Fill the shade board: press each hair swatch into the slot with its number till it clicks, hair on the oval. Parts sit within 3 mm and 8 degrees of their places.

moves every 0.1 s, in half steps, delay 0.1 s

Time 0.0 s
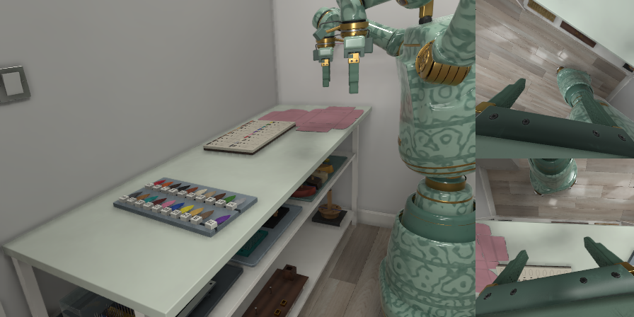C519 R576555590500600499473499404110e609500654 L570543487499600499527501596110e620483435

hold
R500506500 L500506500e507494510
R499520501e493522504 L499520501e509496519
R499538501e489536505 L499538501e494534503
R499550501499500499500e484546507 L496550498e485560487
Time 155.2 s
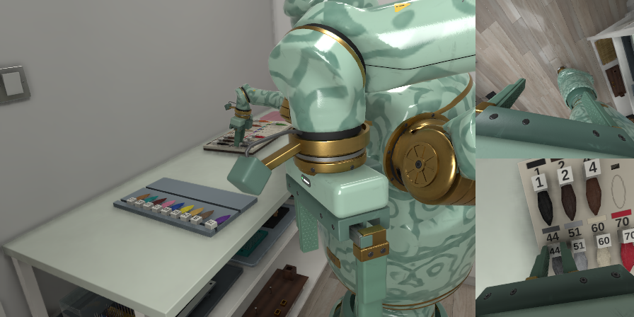C519 R490614620480597516551497586022e548564557 L518562326503600500474501597110e584500306

hold
R503524500
R503514500
R500504500499500499500
R500496500
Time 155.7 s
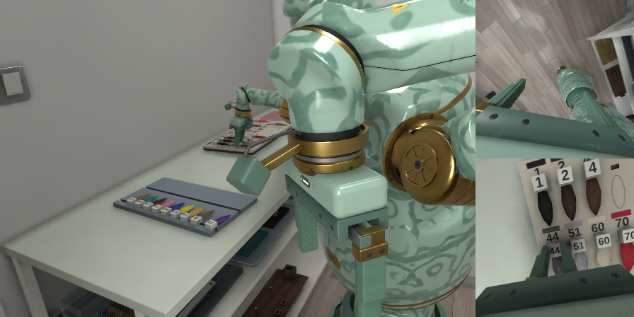C519 R490614620480597516551497586022e548564557 L518562327503600500474501597110e584500306

R499494499
hold
hold
R500492500501500499510
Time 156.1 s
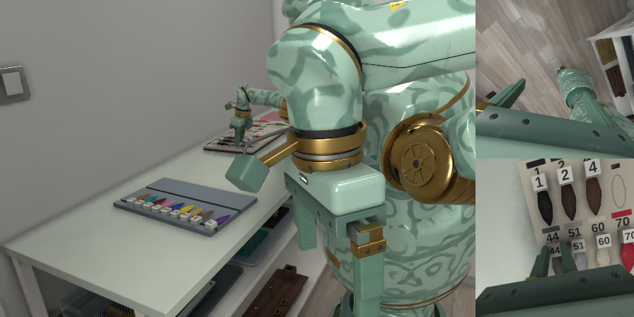C519 R490614620480597515551498586022e549564557 L518562327503600500474501597110e585500306

R501492499501500499507
R501496499
hold
R501494501e499504499
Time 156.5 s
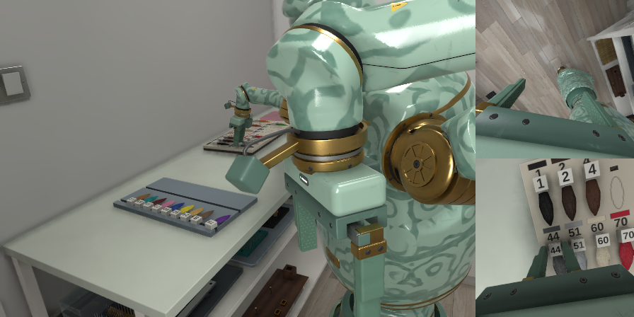C519 R490613620480597516551497586029e549563557 L518562327503600500474501597110e585500306

R503478500
R495462489500496500500
R478452468501488501500
R456460442501476504500
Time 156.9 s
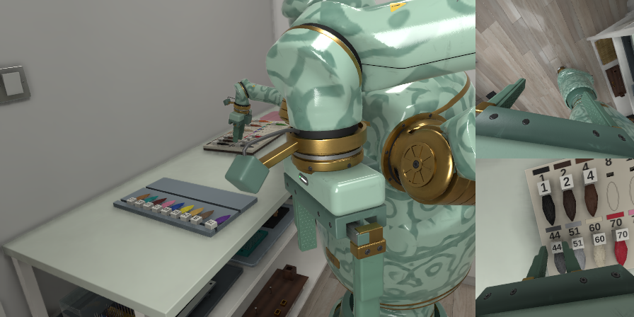C519 R488606617479597515548497588029e550561557 L518562327503600500474501597110e585500306

R436480418500466506500e507510499
R422498400500460506500e497518497
R419504395501458507500e494518497
R419504392500456508500e486514500
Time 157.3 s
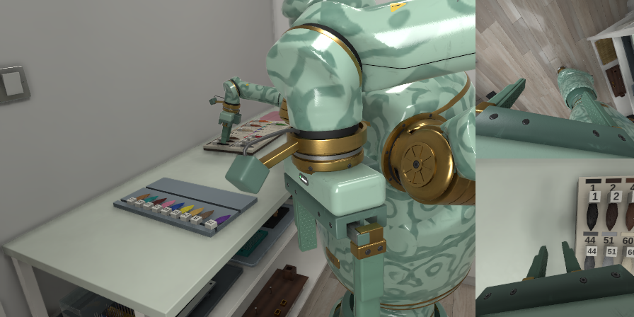C519 R473605598472596510523497597029e550564557 L518562327503600500474501597110e585500306

R419502392498456510500e473508504
R419502392498456507500e465508503
R419500392498458507500
R418500390497456508500
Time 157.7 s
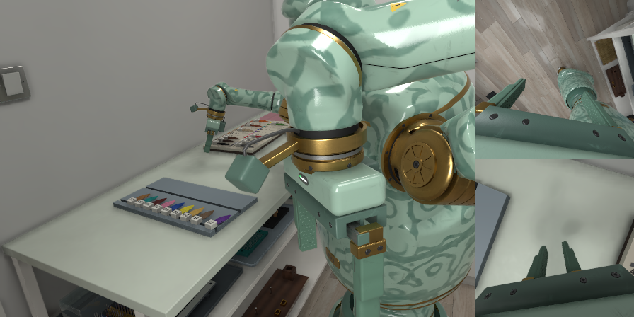C519 R456605575466594499492498600029e543565558 L518562327503600500474501597110e584500306

R421500390497456508500
R421500390497456508500e439490503
R421500390497458508500e431488500
R421500393496458507500
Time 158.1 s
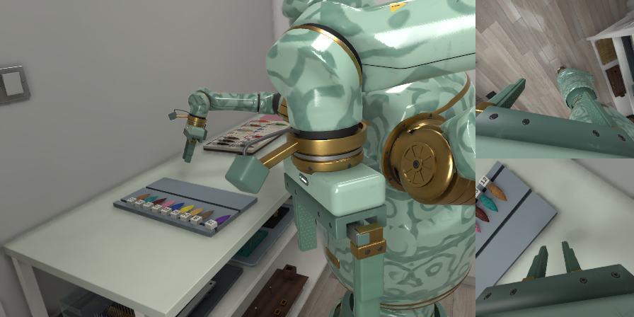C519 R439606552464592486462499592029e531562558 L518562327503600500474501597110e584500306

R424498393496456507500
R424498393496458507500
R422498392496458507500
R425500398493460507500e403444468
